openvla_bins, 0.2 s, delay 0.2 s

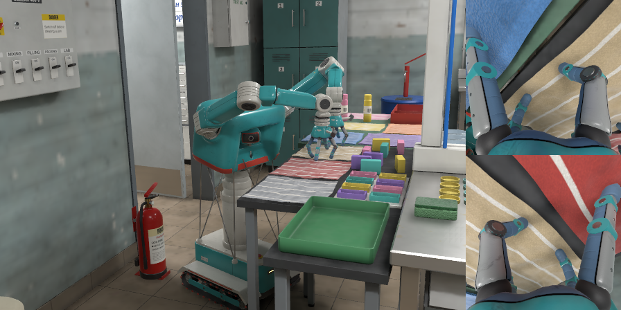R 358 2 2031, 3 97 24, -92 -7 39, 62, tips 0 -38 123, 92 0 113, 0 37 123, -95 0 110. L 444 -52 2218, 4 97 24, 91 7 -41, 61, tips 0 38 123, 94 0 110, 0 -37 123, -96 0 109. Base. Camera 509, -3 -97 -24

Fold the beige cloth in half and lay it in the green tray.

128 128 128 128 128 128 126 128 128 128 128 128 128 128 128 128 128 128 128 128 129 128 128 128 128 123 128 128 128 128 128 128 128 128 128 128 128 128 128 128 128
